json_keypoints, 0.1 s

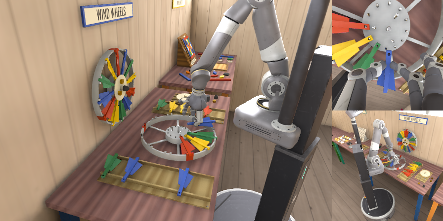R 362 174 901, 8 -8 -99, 86 -49 11, 7, tips 0 -15 175, 30 95 176, 0 15 177, -30 94 176. Base. Camera -291 1059 1520, 63 -63 -46, -70 -71 2
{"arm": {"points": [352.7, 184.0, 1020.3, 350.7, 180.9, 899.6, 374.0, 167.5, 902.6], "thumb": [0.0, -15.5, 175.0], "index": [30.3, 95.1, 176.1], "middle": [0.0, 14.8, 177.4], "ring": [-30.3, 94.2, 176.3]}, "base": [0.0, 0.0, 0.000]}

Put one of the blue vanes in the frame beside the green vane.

{"arm": {"points": [352.8, 185.4, 1007.5, 353.8, 181.6, 887.2, 371.0, 171.6, 889.3], "thumb": [0.0, 5.0, 164.7], "index": [30.3, 94.7, 176.1], "middle": [0.0, -17.8, 159.8], "ring": [-30.3, 94.0, 176.3]}, "base": [-0.1, 0.0, 0.000]}
